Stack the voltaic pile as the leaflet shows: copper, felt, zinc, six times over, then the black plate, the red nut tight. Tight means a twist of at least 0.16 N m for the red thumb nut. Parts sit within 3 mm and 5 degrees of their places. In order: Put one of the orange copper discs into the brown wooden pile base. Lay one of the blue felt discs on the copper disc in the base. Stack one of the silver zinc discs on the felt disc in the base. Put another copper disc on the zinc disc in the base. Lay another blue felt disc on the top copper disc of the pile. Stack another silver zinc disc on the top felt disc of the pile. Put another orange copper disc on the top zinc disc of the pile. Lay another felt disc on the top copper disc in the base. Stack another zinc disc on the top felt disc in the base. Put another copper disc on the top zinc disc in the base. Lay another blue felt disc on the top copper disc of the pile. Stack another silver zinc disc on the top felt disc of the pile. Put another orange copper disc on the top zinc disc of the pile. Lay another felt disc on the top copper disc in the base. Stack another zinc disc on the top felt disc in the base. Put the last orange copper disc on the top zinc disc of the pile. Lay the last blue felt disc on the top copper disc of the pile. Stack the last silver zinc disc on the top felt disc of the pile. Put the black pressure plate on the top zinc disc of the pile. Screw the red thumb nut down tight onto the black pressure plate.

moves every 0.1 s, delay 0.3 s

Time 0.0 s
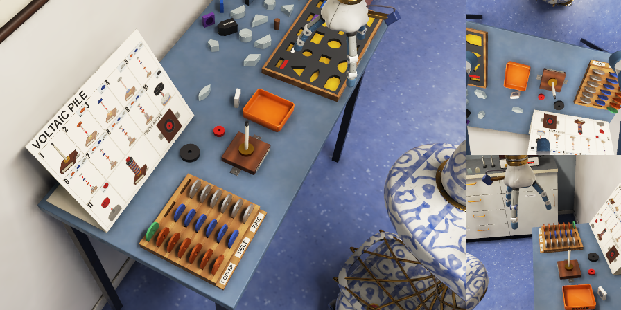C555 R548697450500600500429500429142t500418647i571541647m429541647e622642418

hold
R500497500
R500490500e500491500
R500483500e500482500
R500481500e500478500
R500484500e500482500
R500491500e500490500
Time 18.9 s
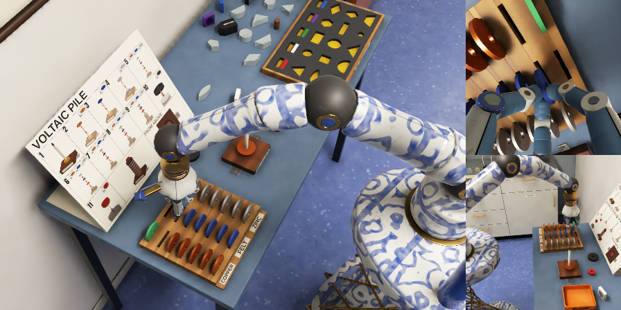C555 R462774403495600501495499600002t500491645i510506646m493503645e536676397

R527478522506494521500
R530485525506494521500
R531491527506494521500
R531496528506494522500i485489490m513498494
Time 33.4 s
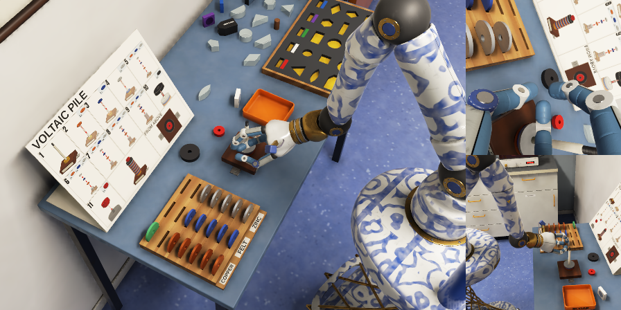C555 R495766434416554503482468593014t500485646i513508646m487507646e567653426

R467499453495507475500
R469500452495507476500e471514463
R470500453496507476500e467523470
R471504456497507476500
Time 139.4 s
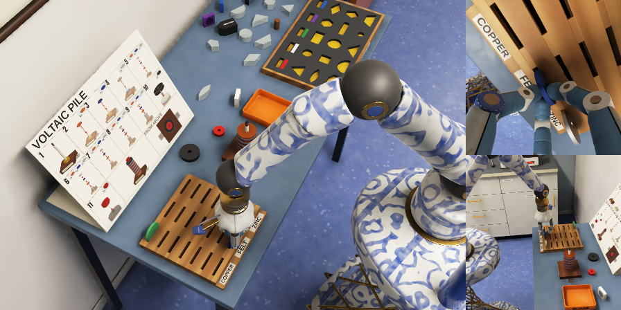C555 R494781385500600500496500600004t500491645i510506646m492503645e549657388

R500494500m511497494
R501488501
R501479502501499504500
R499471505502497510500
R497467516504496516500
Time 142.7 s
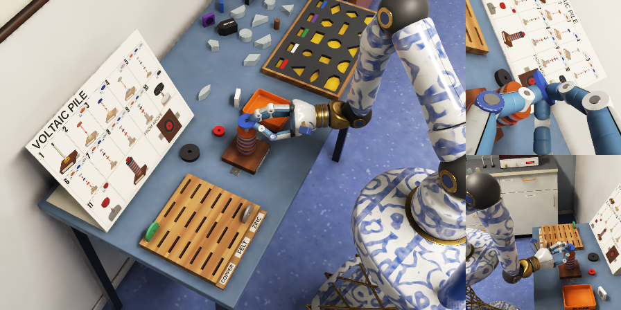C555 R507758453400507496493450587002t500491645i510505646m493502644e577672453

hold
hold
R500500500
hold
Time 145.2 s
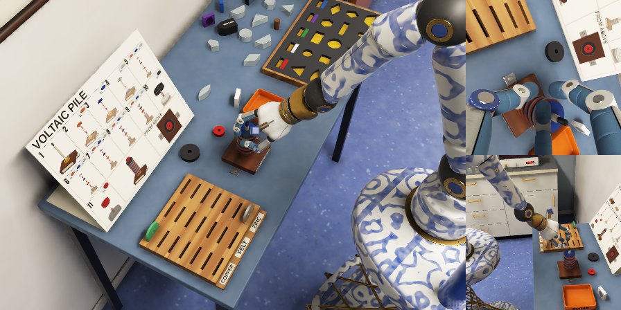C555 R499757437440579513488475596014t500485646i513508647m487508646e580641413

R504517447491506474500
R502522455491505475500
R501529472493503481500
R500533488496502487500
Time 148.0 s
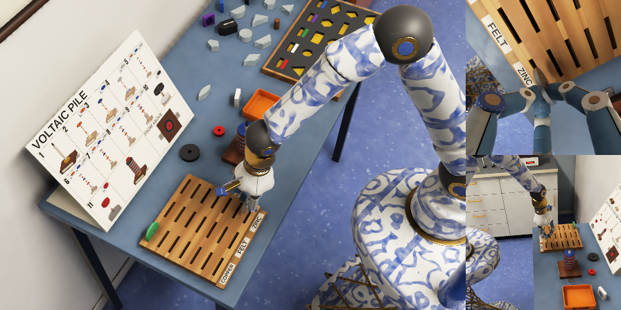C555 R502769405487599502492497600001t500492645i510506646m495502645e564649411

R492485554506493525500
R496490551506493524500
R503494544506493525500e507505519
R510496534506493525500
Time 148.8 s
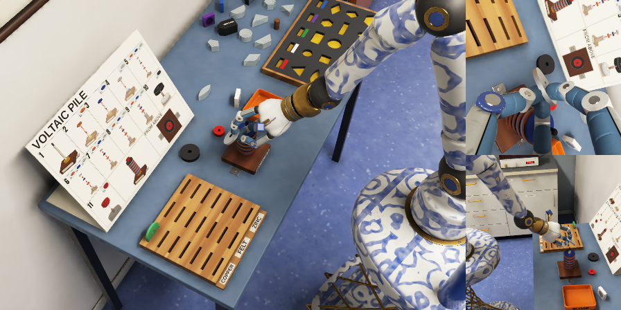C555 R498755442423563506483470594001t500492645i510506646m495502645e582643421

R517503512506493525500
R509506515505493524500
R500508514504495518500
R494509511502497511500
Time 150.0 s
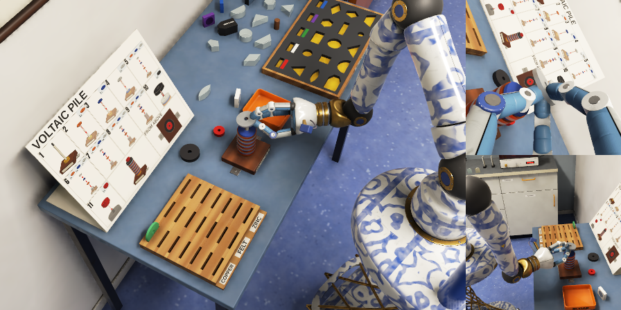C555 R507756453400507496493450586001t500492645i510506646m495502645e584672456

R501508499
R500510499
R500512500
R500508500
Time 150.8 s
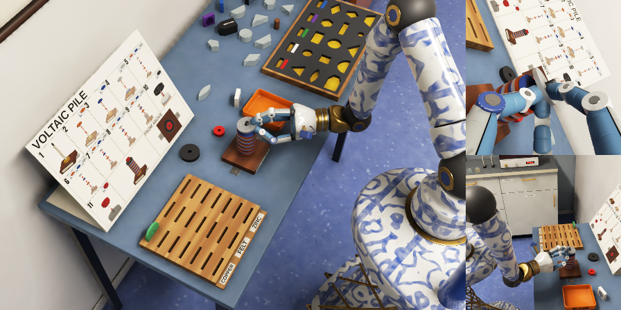C555 R507761453400507496493450586001t500492645i510506646m495502645e583677459

R502499500t500499500i501500500m499500500
R503499500t500499500i501500500m499501500
R507499500t500498499i501501499m499501499
R512497501500499499500t500498499i501501499m499501499
R516490502500496495500t500494500i504503499m494504500
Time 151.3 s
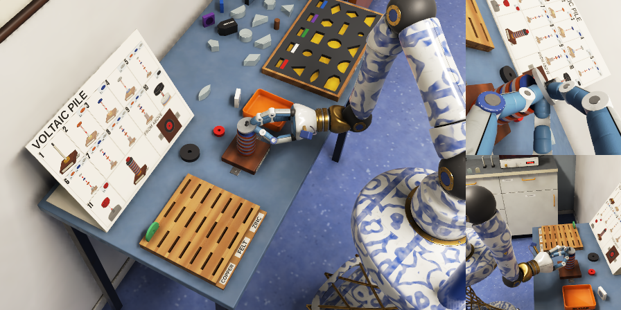C555 R508761453400507496493450586003t500491645i512506647m494502646e583677459

R518483501499492491500t500488501i509505500m488508501
R518477501499489489500t500483501i513508500m484510501
R516474502500488488500t500481501i516509500m482511501
R511473502501487487500t500481501i517510501m482511501
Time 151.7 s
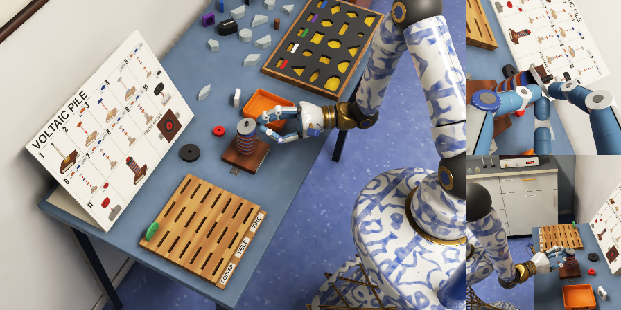C555 R513760453401510493489451586009t500488645i513508646m491504645e586673457

R504474502501487487500t500486500i512507500m486509500
R489483502502487487500t500492500i507504500
R475493502503487487500
R467499502504488487500
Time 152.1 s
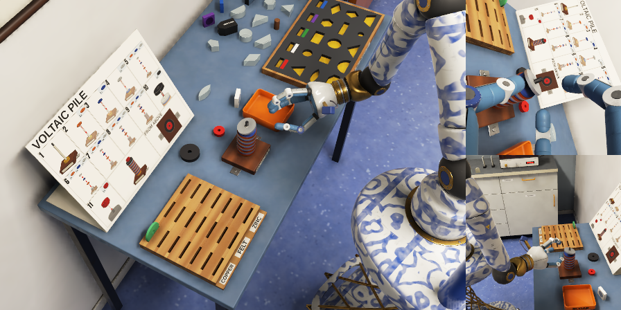C555 R520749453407527477466454582051t500466646i529517646m472516647e591655444

R466501501505488487500
R466503501505489488500
R465504501506490488500
R464503500508490488500
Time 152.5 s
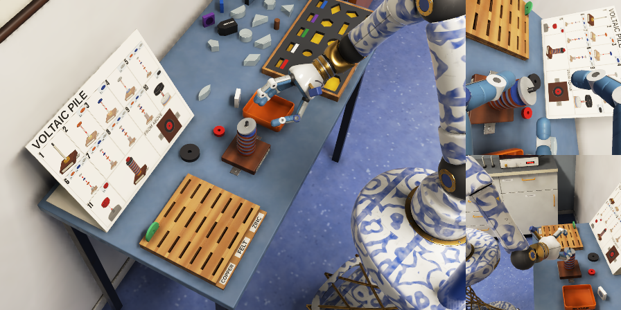C555 R511746454420546461442460571068t500458646i536521646m464521646e586651436

R464503499509491488500
R465503500510492488500
R465504500511493488500
R466506499512494488500
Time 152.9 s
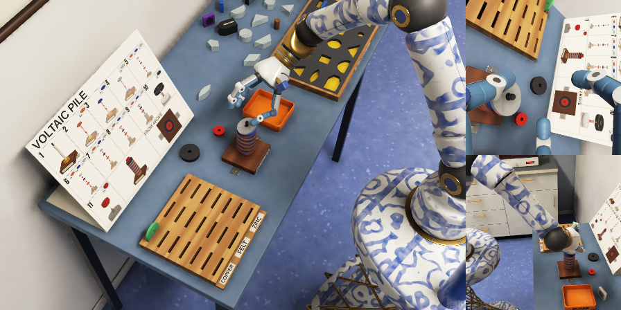C555 R496748453438564454424467556068t500458646i536521646m464521646e574655434

R467508499512495488500
R469511499513496488500
R471515499513497488500e463525478
R475519499513498488500e462529474
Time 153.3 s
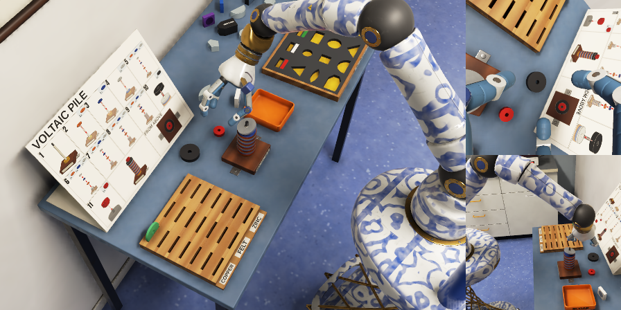C555 R481750453456580460413474542068t500458646i536521646m464521646e560661429

R478523499513498488500e464534474
R483526499513499488500e468536475
R487528498513500488500e473537476
R492529499513501488500e476540479
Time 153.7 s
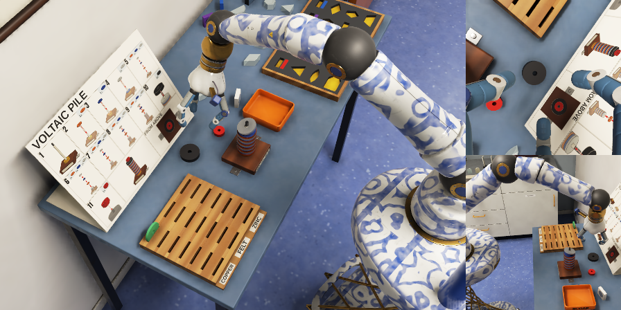C555 R469757453475593474407484533068t500458646i536521646m464521646e545672421

R495529499512501488500e482541482
R497524499508500493500e487531488
R499518500503500497500e495518495
R501509500e497509498
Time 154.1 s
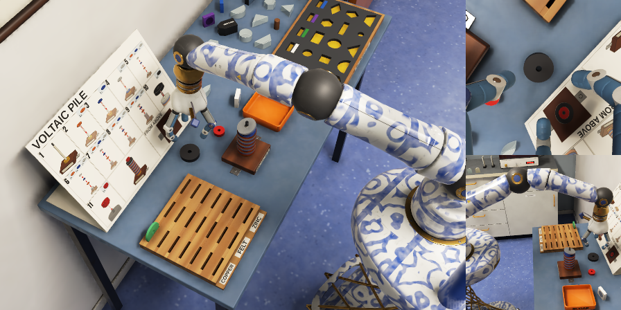C555 R464769453493599493405496530068t500458646i536521646m464521646e532690411

R501503501e500502498
R500500500
hold
R500502500t500502500i498499500m502499500
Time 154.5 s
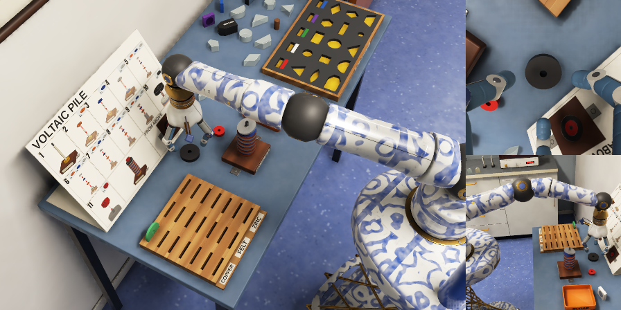C555 R463777453501600499405501530068t500458646i536521646m464521646e529699408

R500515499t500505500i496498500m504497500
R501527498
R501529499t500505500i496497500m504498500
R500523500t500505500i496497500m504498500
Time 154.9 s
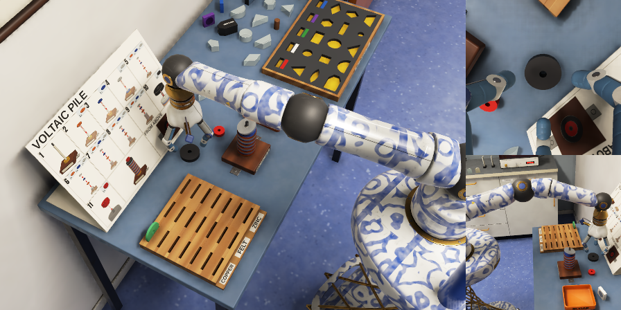C555 R463778453500600499405501530068t500458646i536521646m464521646e529700408

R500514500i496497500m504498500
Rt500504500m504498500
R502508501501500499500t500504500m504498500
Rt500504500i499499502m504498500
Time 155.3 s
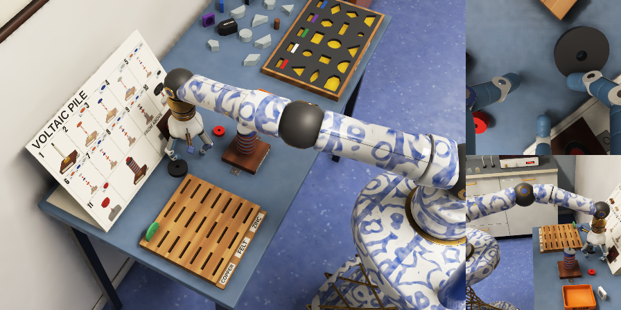C555 R463788452500600499405500530055t500465646i531517645m468518646e528705408

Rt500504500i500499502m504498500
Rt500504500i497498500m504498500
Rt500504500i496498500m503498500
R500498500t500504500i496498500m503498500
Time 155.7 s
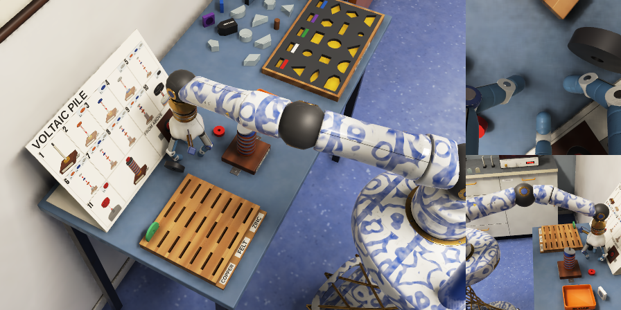C555 R463790453500600499405500530047t500470646i529516646m473516646e528706408

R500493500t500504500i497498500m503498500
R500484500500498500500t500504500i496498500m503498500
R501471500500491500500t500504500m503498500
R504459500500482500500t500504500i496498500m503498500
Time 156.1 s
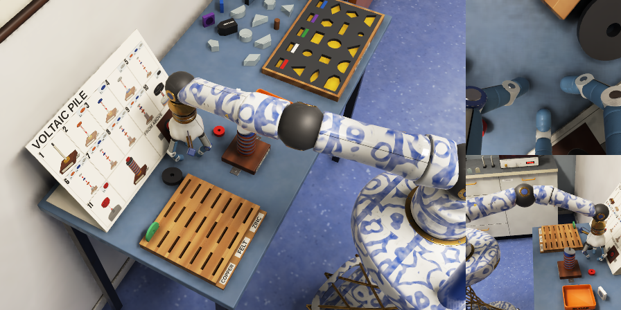C555 R463790452500600500405500530038t500475646i525514646m477514646e528706408

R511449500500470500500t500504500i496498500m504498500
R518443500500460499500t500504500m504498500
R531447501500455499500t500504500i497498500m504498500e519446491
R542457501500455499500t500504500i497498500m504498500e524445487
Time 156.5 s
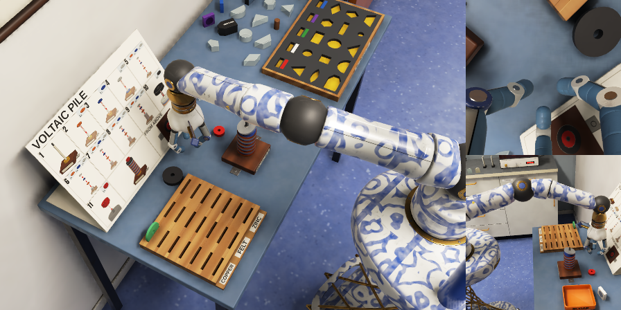C555 R464778453500600500401500516029t500480646i521512646m480512646e529698406

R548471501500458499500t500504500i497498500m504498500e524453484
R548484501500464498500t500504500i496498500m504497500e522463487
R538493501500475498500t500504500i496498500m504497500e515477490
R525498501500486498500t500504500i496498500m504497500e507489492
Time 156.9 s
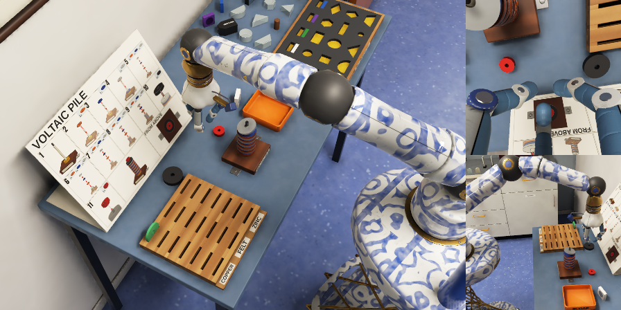C555 R476756453499600500411499454019t500485646i517510646m485509646e537675401

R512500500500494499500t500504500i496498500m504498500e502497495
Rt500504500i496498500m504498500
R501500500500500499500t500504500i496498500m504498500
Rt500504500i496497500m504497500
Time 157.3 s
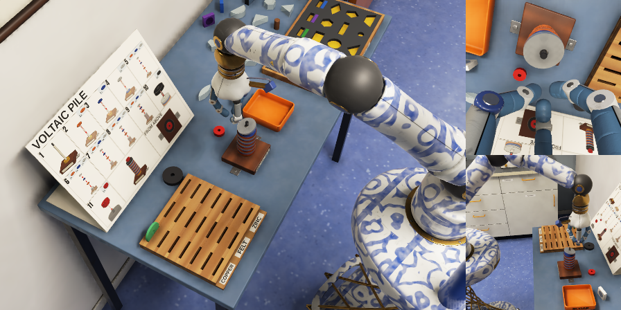C555 R493752454499600500436500423009t500490646i513508646m489506647e544663396

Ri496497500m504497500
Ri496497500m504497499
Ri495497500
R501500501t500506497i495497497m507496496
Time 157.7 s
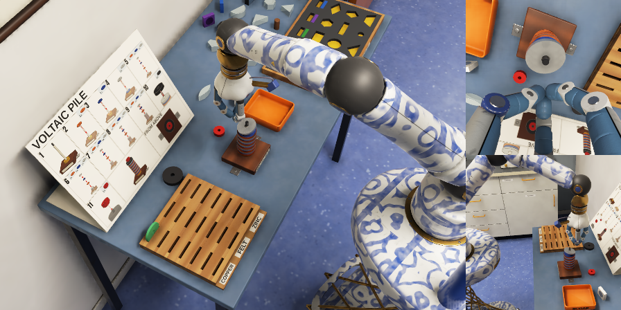C555 R493752454500600500437500422001t500493647i509506647m493505647e544663395

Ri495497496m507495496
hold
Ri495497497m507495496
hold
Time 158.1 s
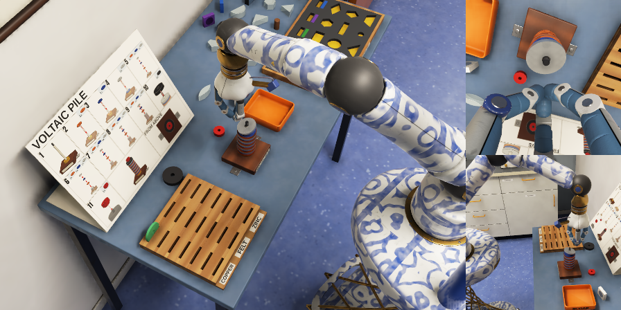C555 R494752454500600500437500422000t500494647i507504648m494504648e544663395

R498501499t500502498i498499498m504497497
R494503497500502500500t500487501i510506501m490505500
R491504495500503500500t500471501i523513501m476514500
R488505494500504500500t500469500i526515500m472516500
R484507493500505500500t500478498m479512499
R481509491500506500500
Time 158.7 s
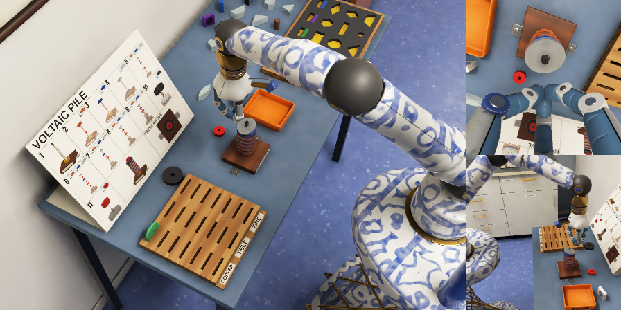C555 R493753453500600500436500423002t500491647i509505647m493504647e544664395

R478511489500507500500
R476512488500508501500t500499500i502501500
R474512487500508501500
R474512487500508501500
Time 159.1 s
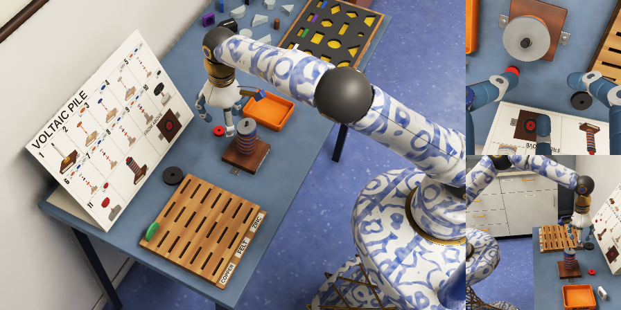C555 R486756450501600500431501428061t500461646i533519647m467519647e540669394

R474513487500508501500
R474513488500508501500
R474514487500508501500
R475515488500509501500
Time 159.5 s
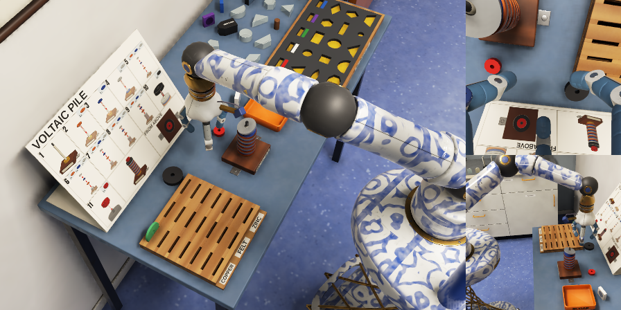C555 R475761444501600500422501437064t500459646i535520647m465520647e535677393

R476515488500509500500
R477516489500508501500
R481519491500507501500
R487520494500507501500
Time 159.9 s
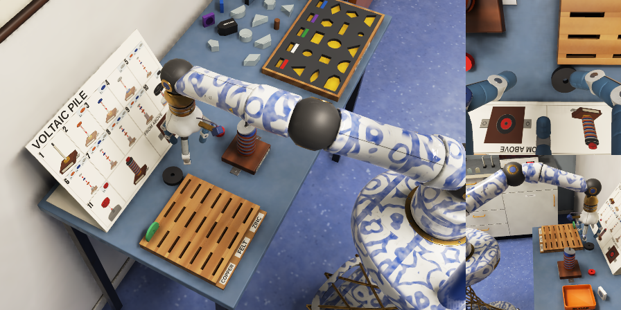C555 R464767438501600500415501448064t500459646i535520647m465520647e530688395

R491519497500506501500
R494516498500504501500
R497513499
R499511499
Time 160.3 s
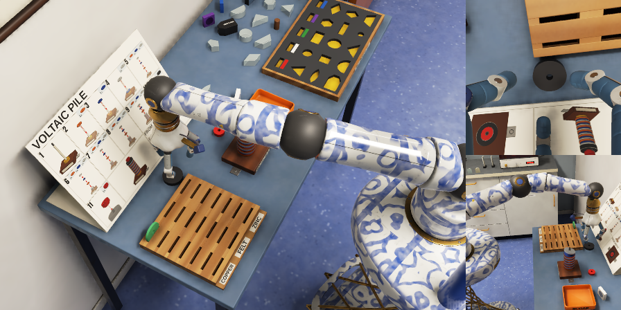C555 R455776434501600500409501458064t500459646i535520647m465520647e527700398

R500507500
R500503500
hold
R500500500500501500500
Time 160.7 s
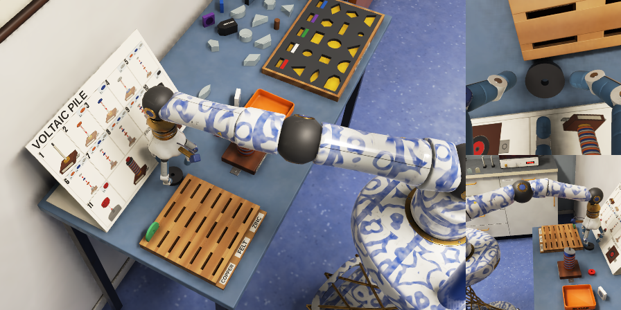C555 R454782433500600500408501461064t500459646i535520647m465520647e526705399

hold
hold
R500507500
R499514500
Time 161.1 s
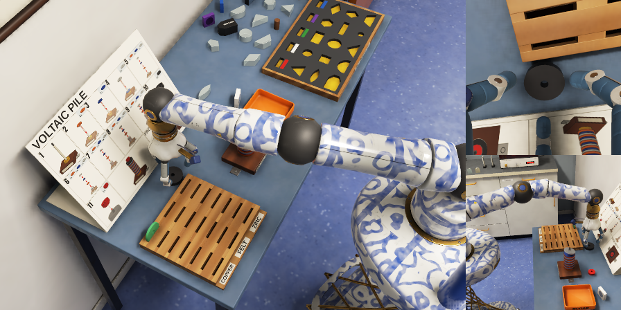C555 R454783433500600500408500462064t500459646i535520647m465520647e526706399

R499515500
R500512500
R501509500
R500505500
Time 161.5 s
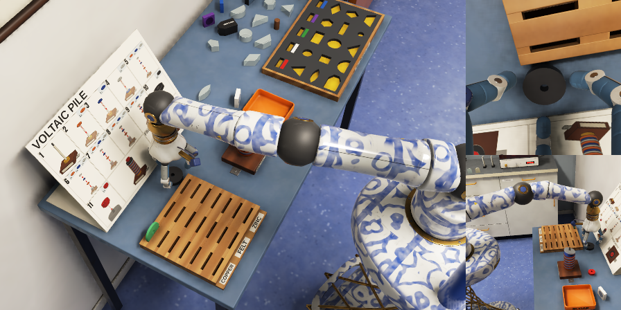C555 R453786433500600500407500462064t500459646i535520647m465520647e526708400

R500502500
hold
hold
Rt500502500i497499500m502499500
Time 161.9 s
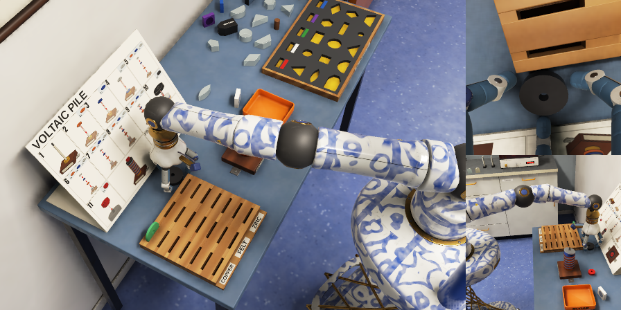C555 R453790433500600500407500462064t500459646i535520647m465520647e526710400

Rt500505500i496497500m504497500
Ri496497500
Rt500505500i496497500m504497500
Rt500505500i495498500m504498500
Ri495498500m504498500
Rt500505500i495498500m504498500
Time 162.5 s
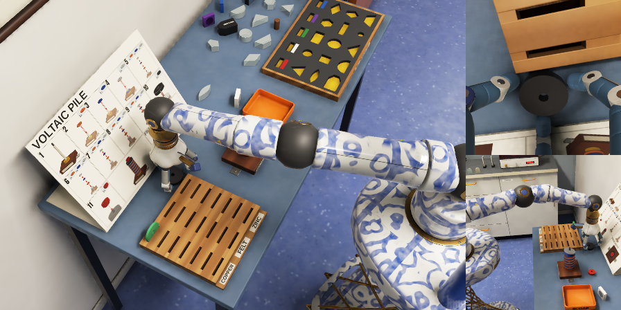C555 R453790433500600500407500462057t500463646i532518647m468518647e526710400

Rt500501500i499499500m501500500
Rt500506498i492495497m508496497
Rt500511496i485491494m516491494
Rt500515494i480488491m520488491
Rm519489492
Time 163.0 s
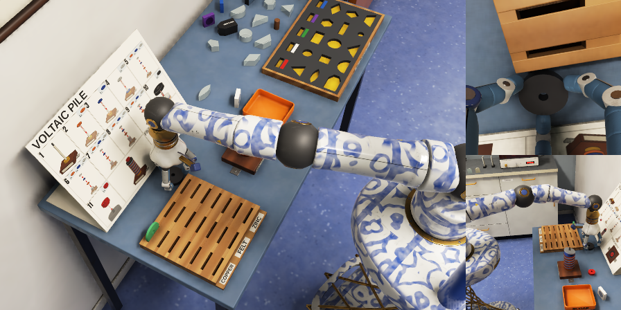C555 R454790433500600500407500462049t500468647i528516647m471516647e526710400

R500499500
R500493500t500514495i481489492
R500485501500499500500
R502472501500494500500
R505461501500488500500
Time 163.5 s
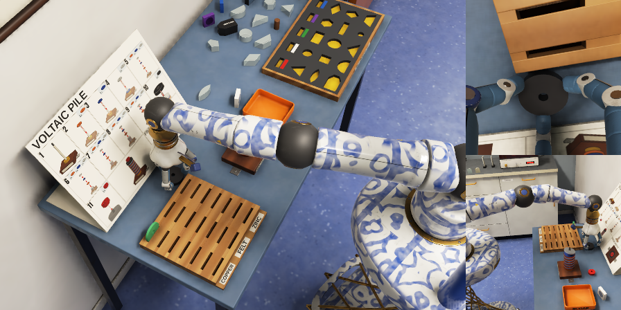C555 R453790433500600500407500462046t500469646i527515646m473516646e526710400

R511452503500480500500e507459492
R519447508500473499500
R531451512500470499500
R541459516500469499500
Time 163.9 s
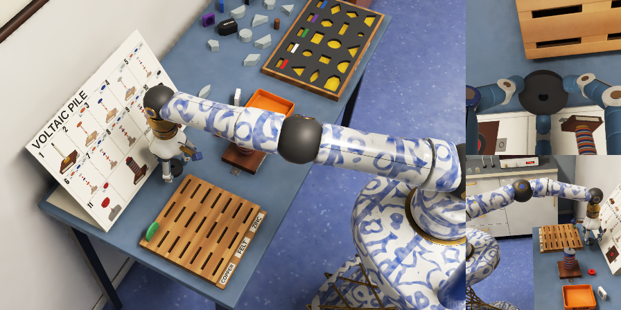C555 R455776434500600500413500450046t500469646i527516646m473516646e527697397

R550469518500469499500
R554479520500470499500
R551488519500472498500
R546494518500475498500e518476501
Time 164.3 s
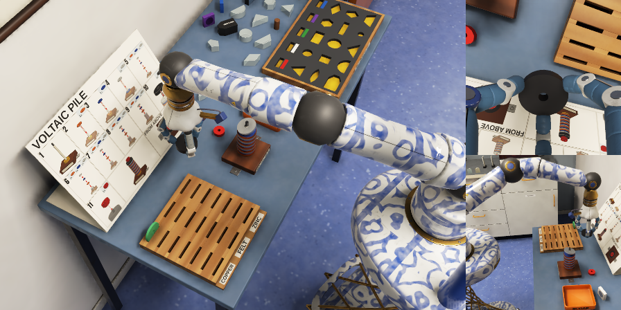C555 R467758439499600500440500420046t500469646i527516646m473516646e533680394

R534498513500483499500e512485500
R522499508500491499500
R510500505
R503500502
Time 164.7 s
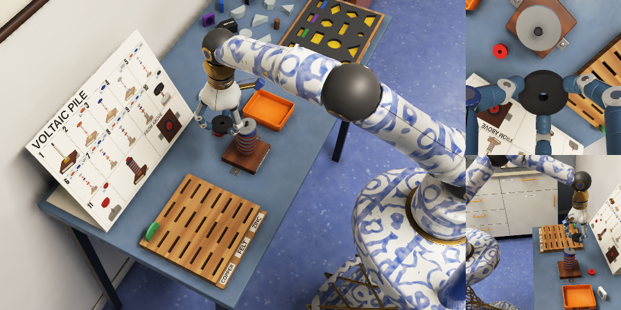C555 R488752447499600500478500402046t500469646i527516646m473516646e544663393

hold
hold
R507500502
R515500504
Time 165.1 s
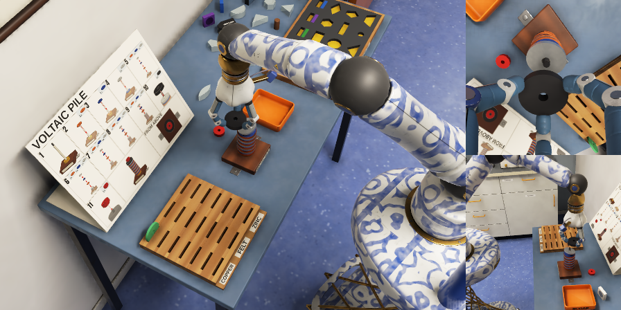C555 R494752450500600500486500401046t500469646i527516646m473516646e546661393

R518501504
R515504504
R509508502
R503509501
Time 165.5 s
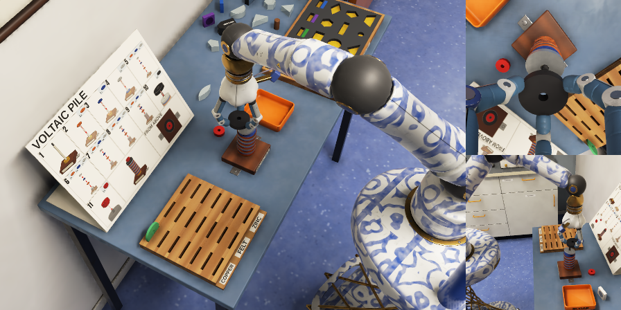C555 R497752451500600500486500401046t500469646i527516646m473516646e547660393

R500506500
hold
hold
hold
